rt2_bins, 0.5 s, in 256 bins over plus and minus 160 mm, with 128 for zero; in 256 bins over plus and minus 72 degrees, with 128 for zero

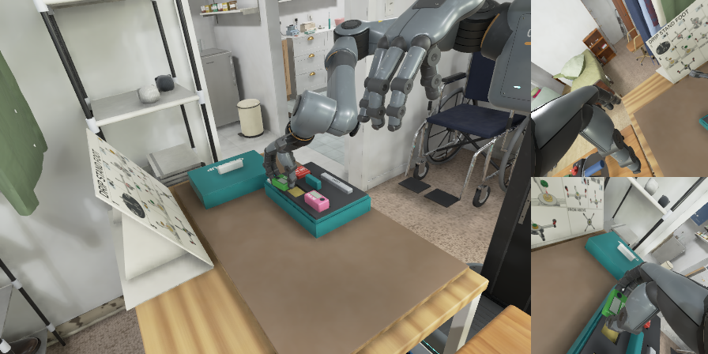R 612 -340 925, 0 0 -100, 12 -99 1, 45, tips 17 14 124, 26 76 125, 6 76 125, -13 41 57. L 606 -9 1188, 0 0 -100, -100 0 0, 96, tips 17 13 122, 29 -106 123, 6 -107 125, -18 -107 121. Camera 953 249 1330, -39 -77 -50, -85 51 -13

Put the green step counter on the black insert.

0 108 140 122 128 128 115 174 128 128 128 128 128 128 128 128 128 128 129 128 128 128 128 128 128 128 0 128 128 128 128 128 128 128 128 128 128 128 128
